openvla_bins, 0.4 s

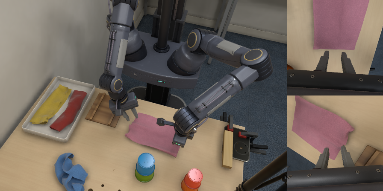R -52 92 1102, 32 63 71, -94 32 13, 30. L 151 179 1054, 3 44 90, 34 -85 40, 30. Base. Camera 988, 6 -64 -76

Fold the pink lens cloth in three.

136 117 139 122 83 103 69 135 115 139 116 125 133 70 128 128 128
